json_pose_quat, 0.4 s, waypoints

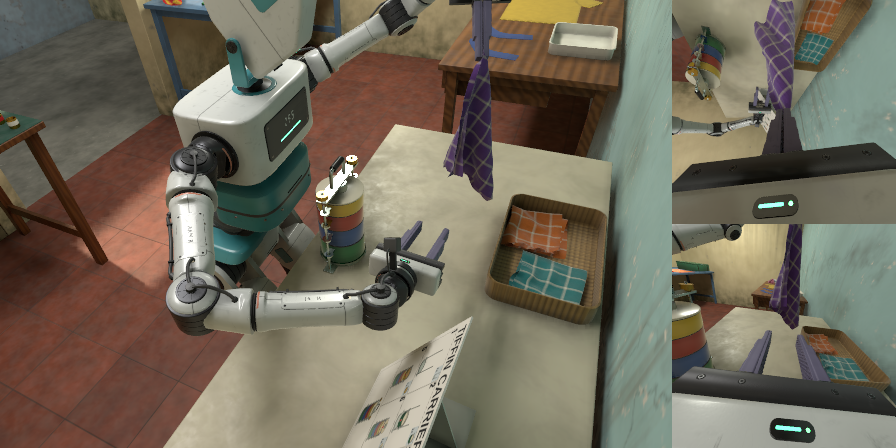R 525 -126 191, 9 98 -18, 100 -9 0, 46. L 540 158 454, 22 -67 -71, 95 31 0, 2. Base. Camera 661 -837 855, -33 67 -66, 92 39 -6
{"right": {"position": [0.525, -0.126, 0.191], "rotation": [0.432, -0.568, -0.516, -0.474], "gripper": 0.046}, "left": {"position": [0.540, 0.158, 0.454], "rotation": [0.312, 0.543, 0.747, -0.224], "gripper": 0.002}, "base": [0.000, 0.000, 0.000]}

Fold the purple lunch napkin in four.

{"left": {"gripper": 0.000}}
